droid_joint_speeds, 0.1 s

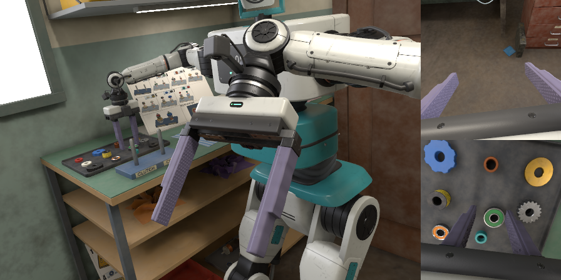R joints 88 114 -97 96 -90 82 -114, 220 -644 29, 0 -1 -100, -99 -11 0, 56. L joints 83 67 -68 131 -128 92 -106, 511 320 210, 69 20 -69, 29 -96 0, 128. Torso joints 325. Base. Camera 687 615 429, -53 -78 -31, -79 59 -14

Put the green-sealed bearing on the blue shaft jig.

[-0.01, -0.02, -0.03, -0.02, 0.00, -0.04, 0.00, 0.56, 0.00, 0.00, 0.00, 0.00, 0.00, 0.00, 0.00, 0.00, 0.000, 0.000, 0.000, 0.00]
